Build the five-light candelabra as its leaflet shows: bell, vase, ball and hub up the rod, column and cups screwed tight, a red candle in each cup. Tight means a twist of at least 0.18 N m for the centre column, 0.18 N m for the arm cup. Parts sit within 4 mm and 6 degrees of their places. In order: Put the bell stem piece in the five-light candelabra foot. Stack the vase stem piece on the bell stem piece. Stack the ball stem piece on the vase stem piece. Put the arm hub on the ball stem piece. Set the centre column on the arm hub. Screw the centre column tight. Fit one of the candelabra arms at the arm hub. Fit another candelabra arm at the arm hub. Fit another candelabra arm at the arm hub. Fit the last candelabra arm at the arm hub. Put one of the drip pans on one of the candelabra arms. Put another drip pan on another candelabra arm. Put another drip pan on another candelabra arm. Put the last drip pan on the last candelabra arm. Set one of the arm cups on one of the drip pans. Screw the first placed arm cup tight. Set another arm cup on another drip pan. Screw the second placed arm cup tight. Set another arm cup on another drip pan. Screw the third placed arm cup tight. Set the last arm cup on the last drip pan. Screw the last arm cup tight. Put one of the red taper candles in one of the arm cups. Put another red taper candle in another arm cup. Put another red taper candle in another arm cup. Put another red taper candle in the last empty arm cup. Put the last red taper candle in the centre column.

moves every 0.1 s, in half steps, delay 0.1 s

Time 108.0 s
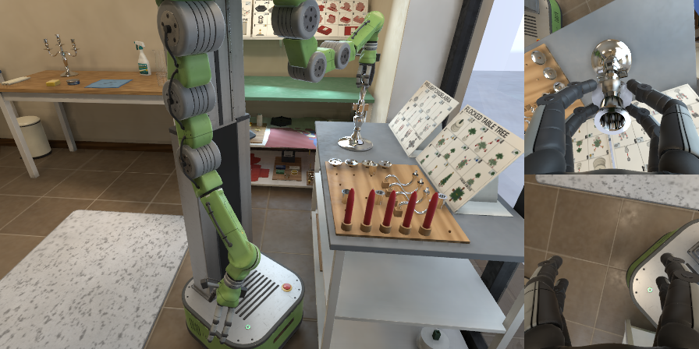C530 R465722406462592487485508599126t518426647i518574647m482574647r482426647e457601443 L618591614500600500549500587038t520527646i518473646m482475646r482527646e568551559

Li502519495m502515496r502480494
Li502519494m502516495r502480494
Li502519494m502516495r502480494
Li502519494m502516495r502480494
Li502519495m502516496r502480494
Li502519495m502516496r502480494
Li502519494m502516495r502480493
Li502519494m502516495r502480494
Lt499489497i502517495m502514496r502482495
Lt499495499i501508498m501506499r501492498
Lt500501500i500500501m500500501r500500501
Li500499500m500499500r500501500
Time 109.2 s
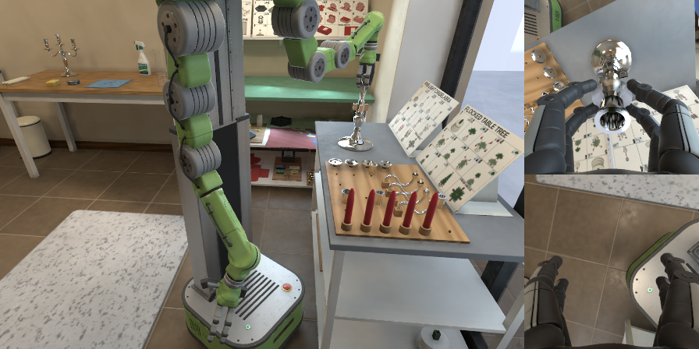C530 R465722406462592487485508599126t518426647i518574647m482574647r482426647e457601443 L618591614500600500548500588039t520527646i518473646m482474646r482527646e568551559

Lt500502500i500498500m500498500r500501500
Lt500502499i500498499m500498499r500501499
Lt500503500i500496500m500496500r500503500
Lt499506500i500495500m500492500r500506500
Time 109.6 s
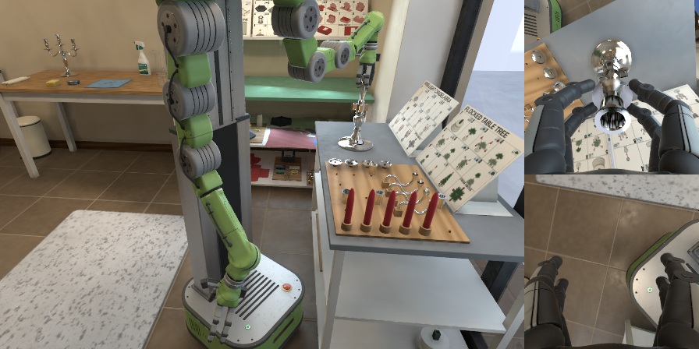C530 R465722406462592487485508599126t518426647i518574647m482574647r482426647e457601443 L618591613500600500548500587044t520530646i518470646m482472646r482530646e568551559

Lt498506501r500505500
L498498500t498503500m500496500
Lt499501500r500501500
hold
hold
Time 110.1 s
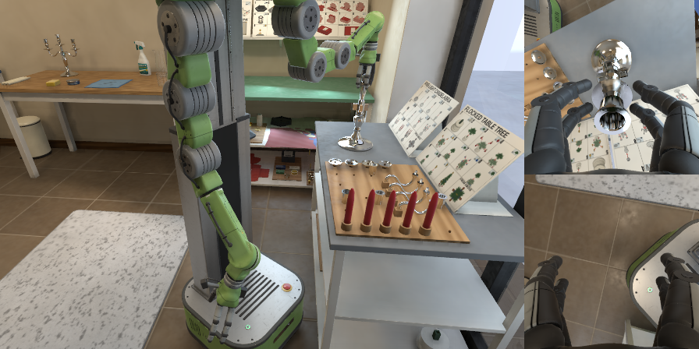C530 R465722406462592487485508599126t518426647i518574647m482574647r482426647e457601443 L618592614500600500549500587054t518535646i518466646m482465646r482535646e568551559

L498472498
Re500502500 L498446498e500446500
L498430498e500432500
Re504498496 L500432496500498500500e504436502
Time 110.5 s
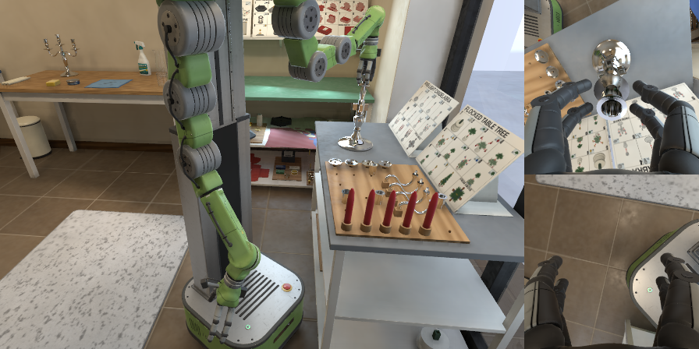C530 R465722406462592487485508599126t518426647i518574647m482574647r482426647e457601443 L618585614500600500549500587054t518535646i518466646m482465646r482535646e568546559

L517446491500492500500
L541464483500484500500
L568480468500466500500
L587492452500448500500t500498500i500503500m500502500r500497500e551480487
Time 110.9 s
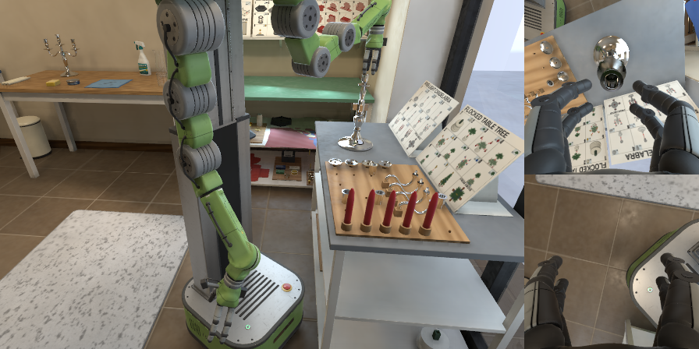C530 R465722406463592487485508599126t518426647i518574647m482574647r482426647e457601443 L624575611500600500541500591054t518535646i518466646m482465646r482535646e571535559

L590504436500438500500t500492500i500508500m500508500r500492500e551496479
L583512423500434498500t500489500i500512500m500512500r500488500e546504469
L566522412500434498500t500489500m500511500e531516458
L546530403500434498500t500497500i500506499m500505499r500494499e517528451
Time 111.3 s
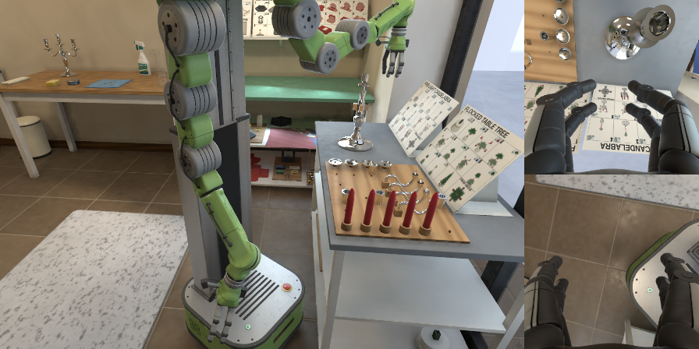C530 R465722406462592487485508599126t518426647i518574647m482574647r482426647e457601443 L642577598499600500497500600037t518527646i518474646m482473646r482527646e581533554

L529536396500434498500t500500501i500501500m500501500r500499500
L513538395500434498500t500499500i500502500m500502500r500498500e490534441
L501542394498434500500t500492498i500509498m500510498r500490498e482538443
L493544393498434500500t500499499i500501500m500501500r500499500e476536442
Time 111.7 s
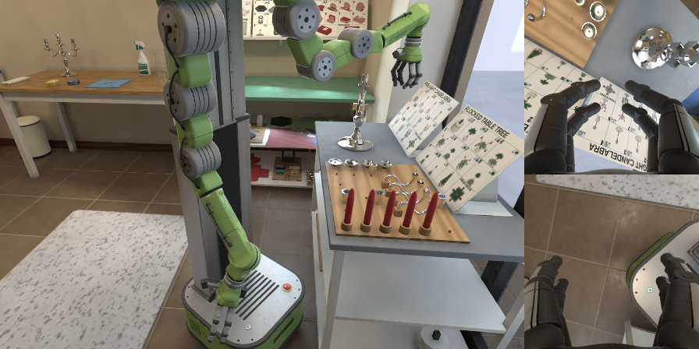C530 R465722406462592487485508599126t518426647i518574647m482574647r482426647e457601443 L648585576500600501452499587031t518524647i518478646m482477646r482523646e582539543

L489544393498434500500t500494499i500508498m500507498r500492498
L487544393498434500500t500502501i500496501m500496501r500504501
L485544395498434500500t500501501m500497501e469530450
L483544395498434502500e471532452
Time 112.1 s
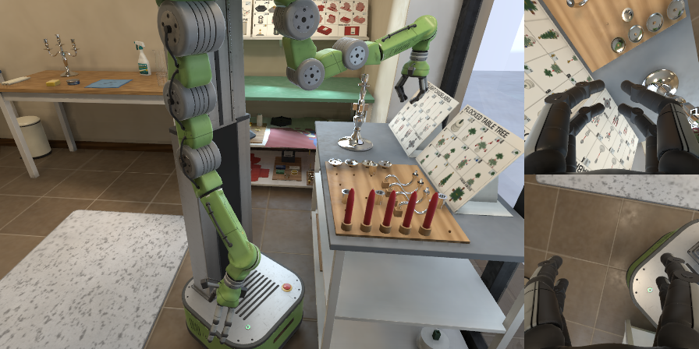C530 R465722406462592487485508599126t518426647i518574647m482574647r482426647e457601443 L646594554500600501417500556022t518520646i518482645m482481645r482518645e575546530

L483544395498434502500m500498501e473536456
Re504496496 L483542395498436500500e473532458
L483544395498434500500e473532460
L483544395498434500500e476532462
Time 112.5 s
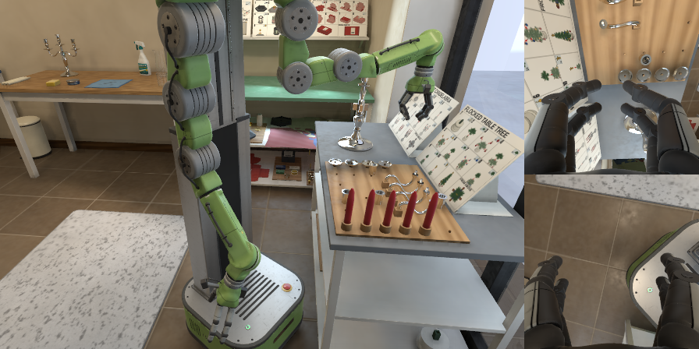C530 R465722406462592487485508599126t518426647i518574647m482574647r482426647e456602444 L643603532500600501401500512027t518522646i518478646m482478646r482522646e569553520

Re502500498 L481546395498434500500e478534465
L483544397498434500500
L483546397498434500500e482518467
L481548397498434500500e486522467
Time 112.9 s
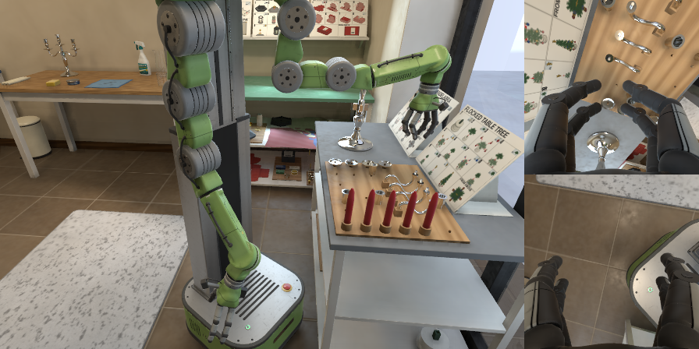C530 R465722405462592487485508599126t518426647i518574647m482574647r482426647e457601443 L640613510500600500407500464028t518522646i518478646m482478647r482522646e564559513

L483546397498434500500e490520467
L483548397498434500500e494512468
L483550397498434500500e496508468
L483550397498434498500e500506466
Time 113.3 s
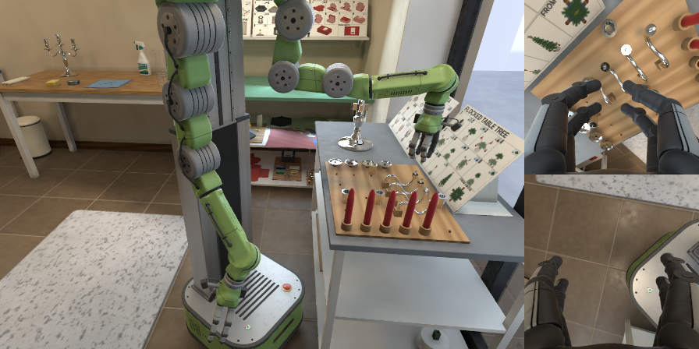C530 R465722406462592487485508599126t518426647i518574647m482574647r482426647e456602444 L637624488499600500433500426028t518522646i518478646m482478647r482522646e562563506

L485552399498434498500e504508464
L486550403498436498500e510506463
L487546417498444500500e512506467
Re504496496 L490534437498458500500e510506473
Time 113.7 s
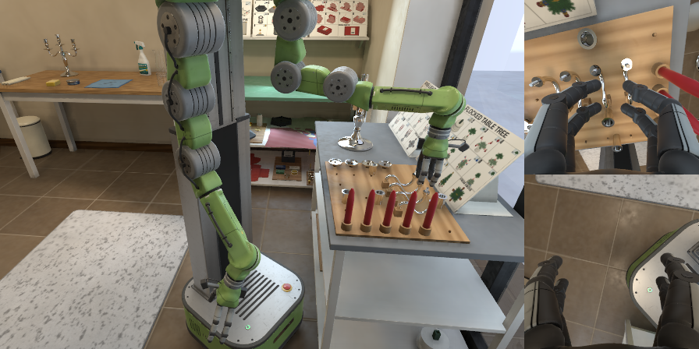C530 R465722406462592487485508599126t518426647i518574647m482574647r482426647e456602444 L634635467500600500474500404028t518522646i518478646m482478647r482522646e563564498

L494520466498476500500
L497506488
L498500500498498498500
hold
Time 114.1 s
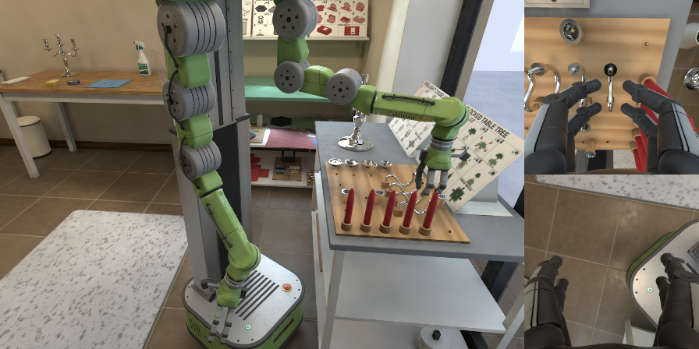C530 R465723405462592487485508599126t518426647i518574647m482574647r482426647e457601443 L633639460499600500489500401028t518522646i518478646m482478647r482522646e565564494

hold
hold
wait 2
L500498504
hold
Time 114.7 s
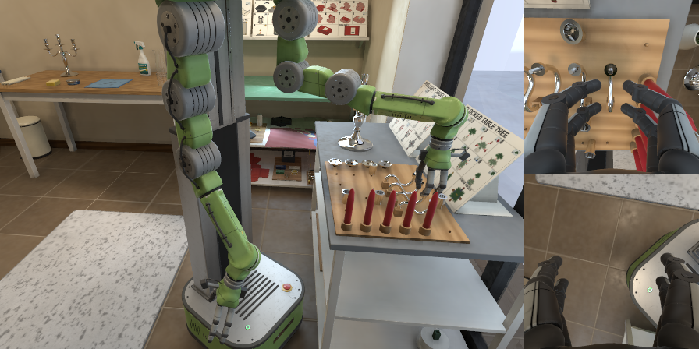C530 R465722406462592487485508599126t518426647i518574647m482574647r482426647e457601443 L633639460500600499489499401028t518522646i518478646m482478647r482522646e564565495

L498498502
hold
hold
L498514500502500500500
L498532500
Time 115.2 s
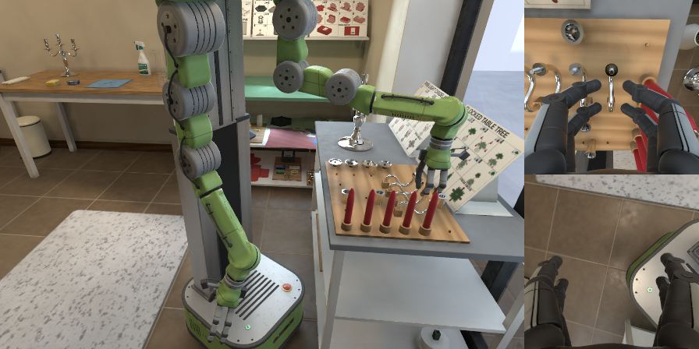C530 R465722406462592487485508599126t518426647i518574647m482574647r482426647e457601443 L633638461500600499489499401028t518522646i518478646m482478647r482522646e564565495

L498550500502498500500
L498560500
L498564500
L498560502t500498500i500502500m500503500r500498500
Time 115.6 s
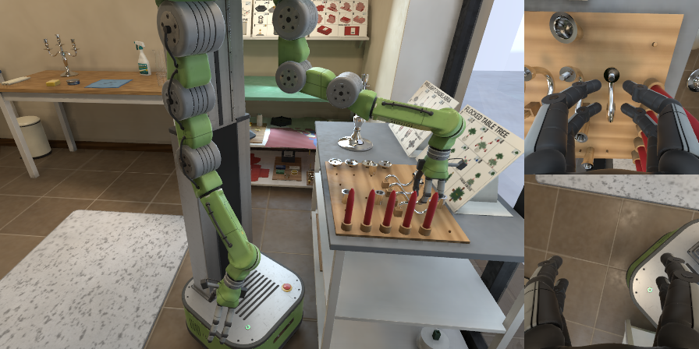C530 R465722406462592487485508599126t518426647i518574647m482574647r482426647e457601443 L633648461499600501490501401028t518522646i518478646m482478647r482522646e566568493

L500546502t500496500i500504500m500505500r500496500
L498534502t500496500
L498516500t500496500i500504500m500505500r500496500
Lt500496500i500504500m500505500r500496500
